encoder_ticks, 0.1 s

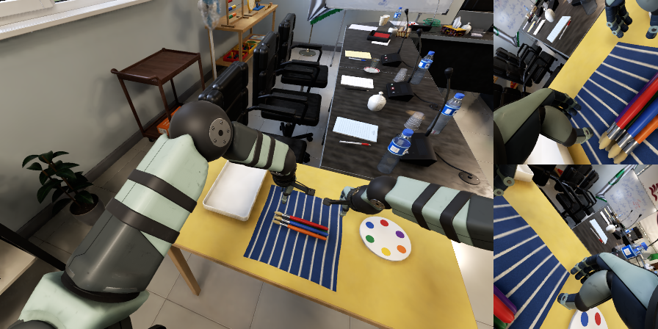R joints 106 16 47 83 39 15 -23, 617 -115 61, 0 0 -100, 100 2 0, 38, tips 12 14 105, 18 65 105, 3 65 105, -11 65 102. L joints 117 -2 27 82 25 -9 -3, 586 67 71, -20 -1 -98, -98 5 20, 35, tips 13 -16 104, 17 -64 106, 3 -63 106, -10 -64 102. Torso joints 708. Base. Camera 132 30 663, 65 26 -71, 37 -93 0
3253,2230,2586,2993,2495,2217,1789,38,12,14,105,18,65,105,3,65,105,-11,65,102,3378,2022,2354,2978,2333,1951,2013,35,13,-16,104,17,-64,106,3,-63,106,-10,-64,102,708,0,0,2048

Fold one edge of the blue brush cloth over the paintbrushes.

3244,2209,2589,2974,2497,2216,1797,39,12,14,105,18,65,105,3,65,105,-11,65,102,3367,2051,2316,3016,2318,2097,2023,39,13,-13,104,17,-66,106,3,-64,106,-10,-66,102,708,0,0,2048
